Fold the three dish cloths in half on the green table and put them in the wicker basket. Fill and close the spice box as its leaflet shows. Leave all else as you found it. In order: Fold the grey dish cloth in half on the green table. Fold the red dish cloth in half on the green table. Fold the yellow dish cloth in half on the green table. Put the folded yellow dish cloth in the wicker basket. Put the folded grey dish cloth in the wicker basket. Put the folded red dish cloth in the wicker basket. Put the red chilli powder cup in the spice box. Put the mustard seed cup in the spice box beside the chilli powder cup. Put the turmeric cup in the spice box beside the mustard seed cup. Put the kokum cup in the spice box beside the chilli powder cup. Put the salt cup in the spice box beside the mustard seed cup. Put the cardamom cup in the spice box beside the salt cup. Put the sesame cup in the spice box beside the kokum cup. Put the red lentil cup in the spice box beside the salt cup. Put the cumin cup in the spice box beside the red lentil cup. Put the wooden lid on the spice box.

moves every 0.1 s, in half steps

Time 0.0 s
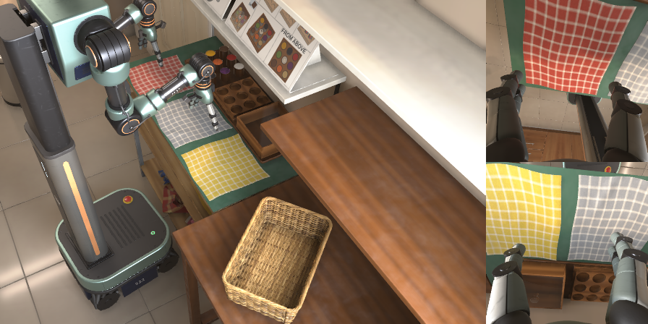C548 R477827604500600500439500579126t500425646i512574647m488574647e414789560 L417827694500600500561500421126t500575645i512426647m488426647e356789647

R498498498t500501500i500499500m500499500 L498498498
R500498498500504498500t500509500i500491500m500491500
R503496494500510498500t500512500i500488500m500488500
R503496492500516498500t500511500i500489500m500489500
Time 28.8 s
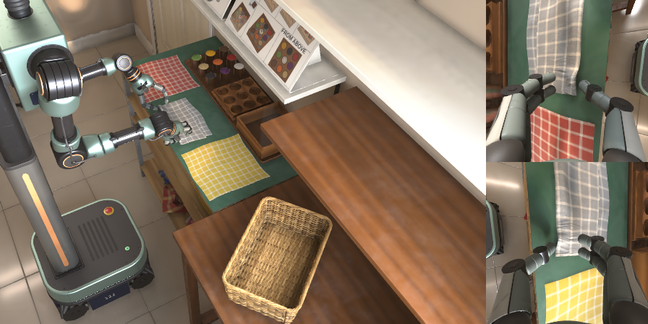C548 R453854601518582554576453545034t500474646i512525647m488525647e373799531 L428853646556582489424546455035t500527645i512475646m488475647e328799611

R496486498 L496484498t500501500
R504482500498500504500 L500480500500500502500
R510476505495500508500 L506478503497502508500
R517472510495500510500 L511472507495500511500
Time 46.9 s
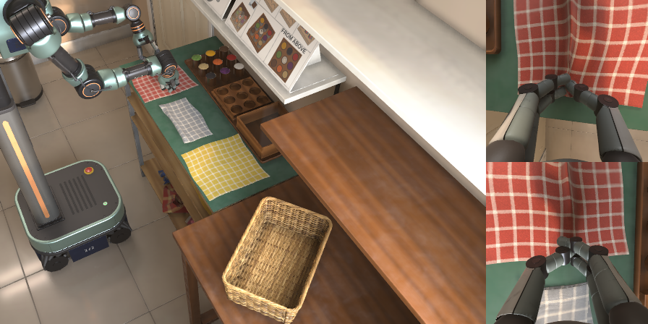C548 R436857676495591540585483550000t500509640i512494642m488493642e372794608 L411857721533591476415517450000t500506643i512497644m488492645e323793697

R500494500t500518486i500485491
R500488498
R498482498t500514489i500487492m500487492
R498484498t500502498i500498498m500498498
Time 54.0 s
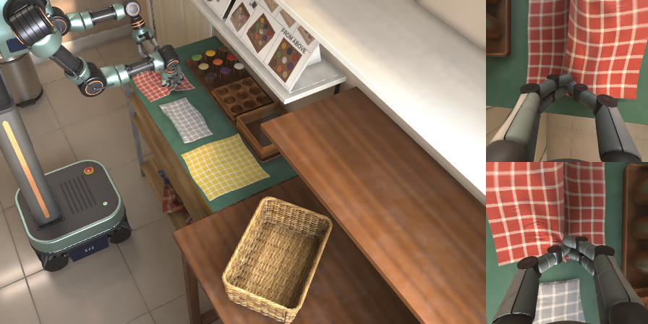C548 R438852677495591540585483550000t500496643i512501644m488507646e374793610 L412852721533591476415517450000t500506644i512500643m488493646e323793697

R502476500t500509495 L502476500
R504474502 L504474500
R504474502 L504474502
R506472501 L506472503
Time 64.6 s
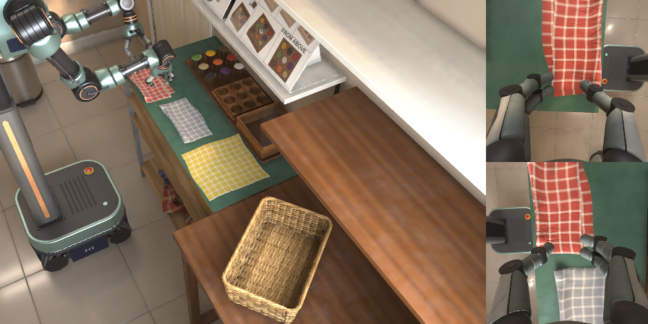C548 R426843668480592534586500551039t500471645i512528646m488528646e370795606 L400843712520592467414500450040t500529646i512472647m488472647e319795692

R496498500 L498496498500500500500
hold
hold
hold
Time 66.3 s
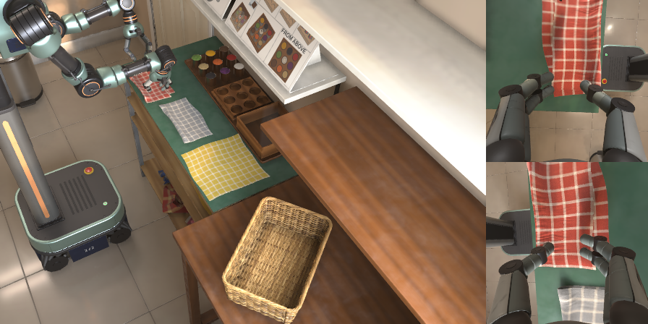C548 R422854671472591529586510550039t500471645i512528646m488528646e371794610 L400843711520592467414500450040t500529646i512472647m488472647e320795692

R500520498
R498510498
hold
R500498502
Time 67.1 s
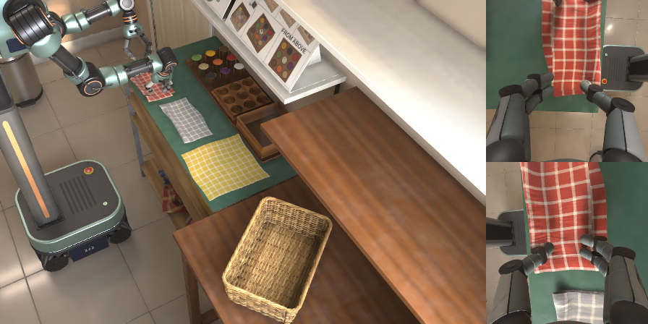C548 R423856672472592529586510550039t500471645i512528646m488527647e373793610 L400843711520592467414500450040t500529646i512472647m488472647e319795692

R505498509
R505498509m500502500
R507498509
R507500509
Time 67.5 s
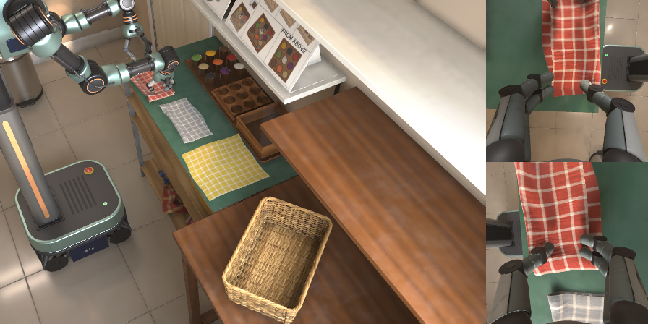C548 R425856674472591529586510550039t500471645i512528646m488527646e375792612 L400843712520592467414500450040t500529646i512472647m488472647e319795692

R507498509
R505498507
R503498506m500502501
R504498504
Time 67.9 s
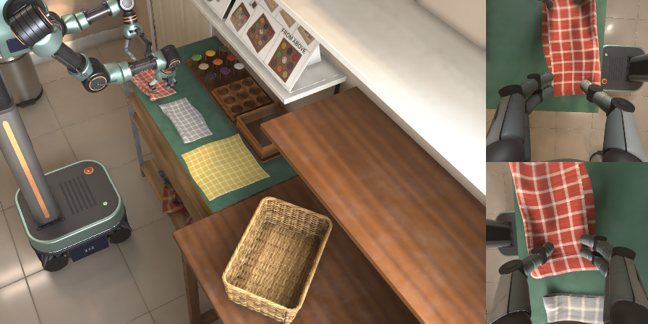C548 R426856676472591529586510550040t500471645i512528646m488528647e377790613 L400843711520592467414500450040t500529646i512472647m488472647e319795692

R504498504
hold
hold
R498490498
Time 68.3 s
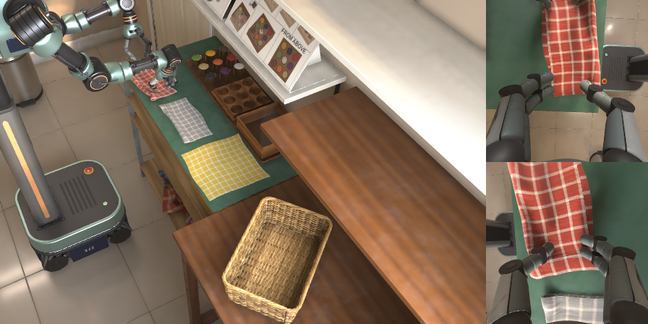C548 R427856676472592529586510550040t500471645i512528646m488528647e378790614 L400843711520592467414500450040t500529646i512472647m488472647e319795692

R498478498
R498470500
R496468498500500498500m500499499
R497468490503500494500
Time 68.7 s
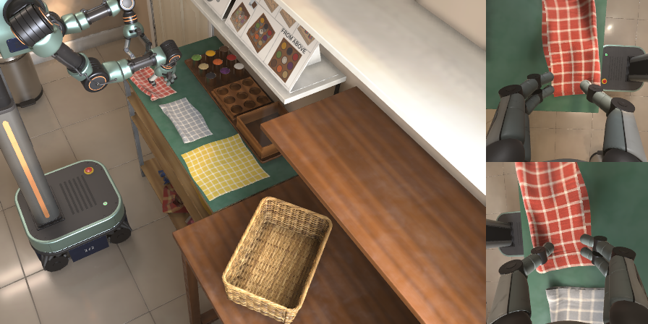C548 R427850676473592530586509550040t500471645i512528646m488528647e377790614 L400843712519592467414500450040t500529646i512472647m488472647e319795692

R498470484505500492500
R497474475505500492500
R495476469505500492500
R496480467505500494500
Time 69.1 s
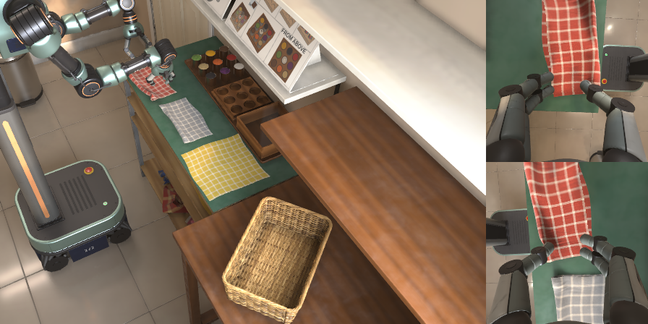C548 R426844670479592533586502550040t500471645i512528646m488528646e372794609 L400843711520592466414500450040t500529646i512472647m488472647e319795692

R497486473503500494500
R498492484
hold
hold
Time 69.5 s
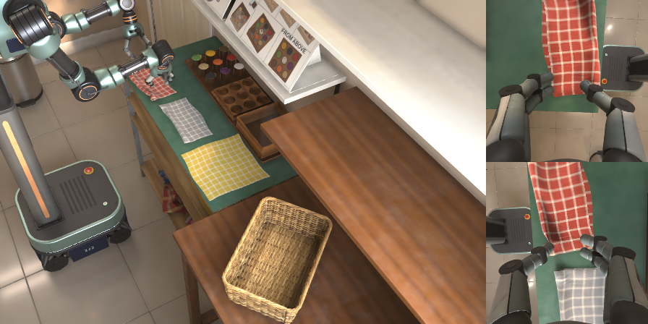C548 R426843668481592534586500550040t500471645i512528646m488528646e370795606 L400843711520592467414500450040t500529646i512472647m488472647e320795692

hold
hold
B500496500
B500489500
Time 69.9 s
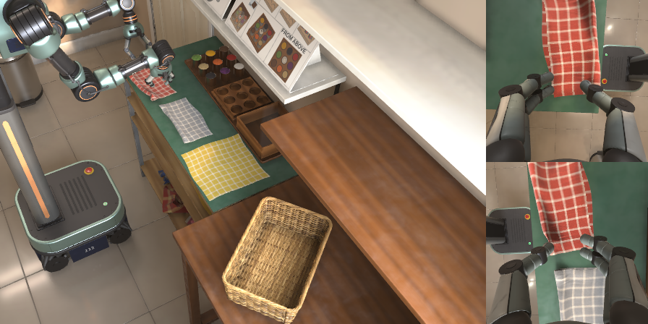C548 R426843667481592533586500550040t500471645i512528646m488528646e370795606 L401843711520592466414500450040t500529646i512472647m488472647e320795692

B500480500
R503498494502500500500 B500472500
B500465500
B500458500
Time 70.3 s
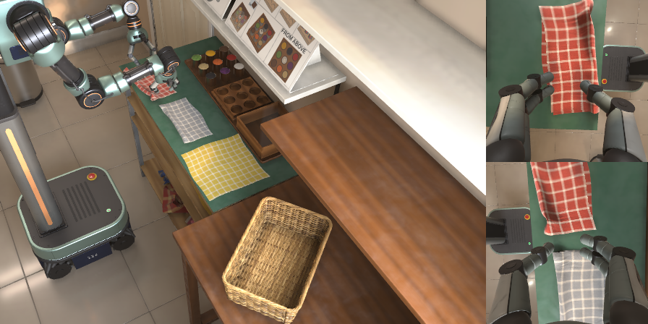C548 R433843656481592534586500550040t500471645i512528646m488528646e376795596 L407843700520592466414500450040t500529646i512472647m488472647e325795682

B499451500
L498498498 B499446501
B500441501
B500437500
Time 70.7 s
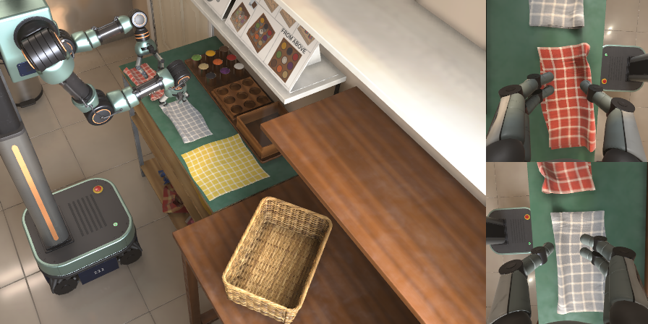C548 R445843635481592534586500551040t500471645i512528646m488528646e387795577 L419843679520592466414500449040t500529646i512472647m488472647e337795662

B500433499
B499432500
B500429500
B500429500
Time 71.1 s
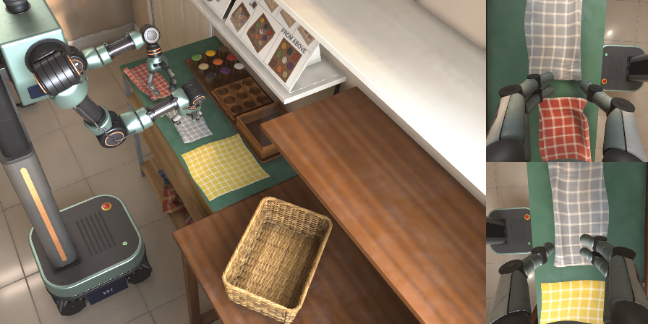C548 R460843609480592534586500551040t500471645i512528646m488528646e402795551 L435843653520592467414500449040t500529646i512472647m488472647e352795637

B500428500
B499431501
B499431500
B499436500
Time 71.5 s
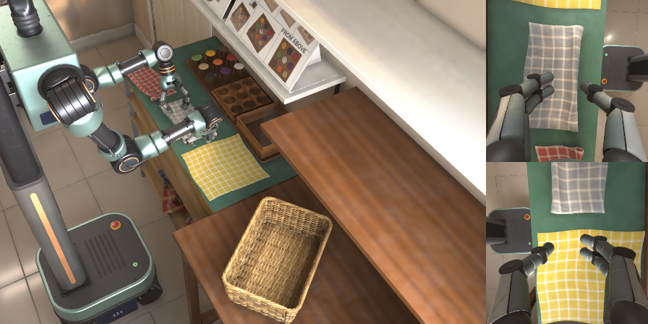C548 R476843583480592534586500551040t500471645i512528646m488528646e418795525 L450843627519592467414500449040t500529646i512472647m488472647e367795610

B500438500
B500442500
B500448500
B500455500
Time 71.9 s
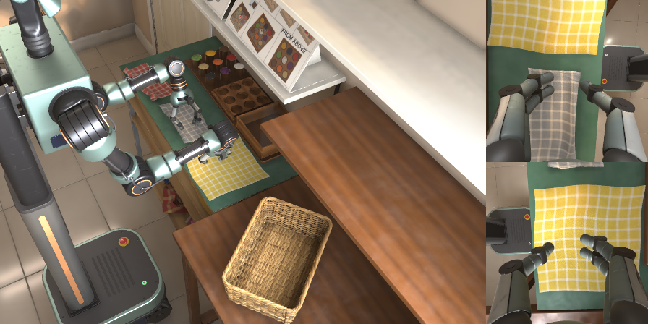C548 R488843562480592534586500551040t500471645i512528646m488528646e431795503 L462843606519592467414500449040t500529646i512472647m488472647e380795589

B500463500
B499468500
B499476501
B500484500
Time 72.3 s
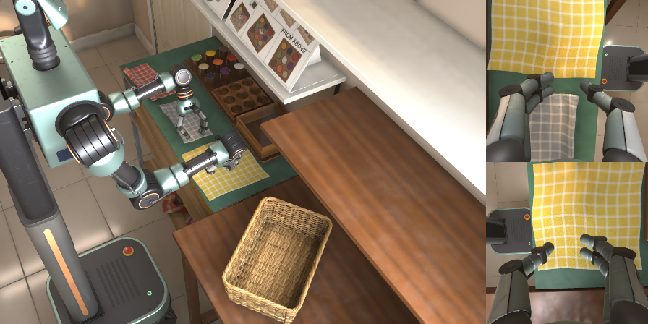C548 R494843552480592534586500551040t500471645i512528646m488528646e437795491 L468843596519592467414500449040t500529646i512472647m488472647e387795576

B500492500
hold
hold
hold
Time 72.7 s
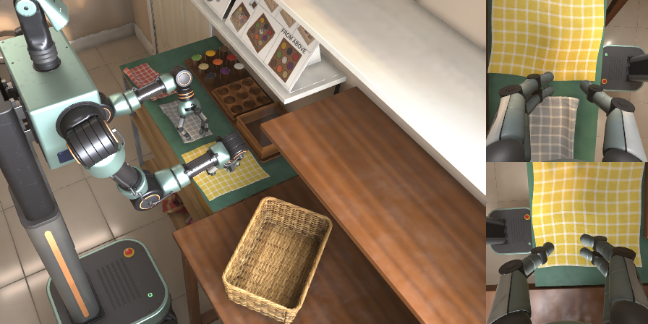C548 R495843551480592534586500551040t500471645i512528646m488528646e439795489 L469843595520592467414500449040t500529646i512472647m488472647e388795575

hold
hold
hold
hold
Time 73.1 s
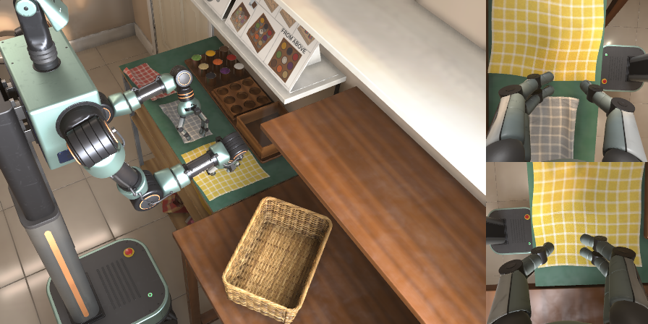C548 R495843551480592534586500551040t500471645i512528646m488528646e438795489 L469843594520592467414500449040t500529646i512472647m488472647e388795575

hold
R500498500t500499500i500501500m500501500 L500498500t500501500m500499500
R508498499t500491500i500509500m500509500 L510498501t500509500i500492500m500491500
R520498500500500498500 L522498500500500498500
